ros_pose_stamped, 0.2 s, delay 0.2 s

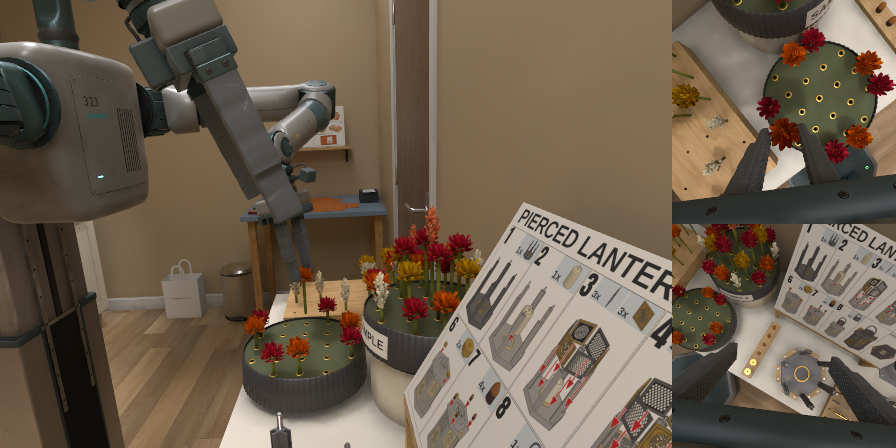R 515 -391 417, 34 16 -93, 43 -90 0, 128. L 471 26 184, 19 -9 -98, -43 -90 0, 39. Base. Camera 613 -779 475, -8 97 -23, 100 7 -5
right_pose: {position: {x: 0.5147, y: -0.3909, z: 0.4172}, orientation: {x: -0.957, y: -0.218, z: -0.188, w: 0.043}}
right_gripper: {position: 0.1280}
left_pose: {position: {x: 0.4708, y: 0.0263, z: 0.1845}, orientation: {x: 0.969, y: -0.221, z: 0.102, w: 0.024}}
left_gripper: {position: 0.0385}
base: {forward: 0.0000, left: 0.0000, turn_left: 0.000}

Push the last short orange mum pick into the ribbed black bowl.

right_pose: {position: {x: 0.5147, y: -0.3906, z: 0.4172}, orientation: {x: -0.957, y: -0.218, z: -0.189, w: 0.042}}
left_pose: {position: {x: 0.4722, y: 0.0276, z: 0.1463}, orientation: {x: 0.970, y: -0.221, z: 0.102, w: 0.024}}
left_gripper: {position: 0.0307}
base: {forward: 0.0001, left: 0.0001, turn_left: 0.000}
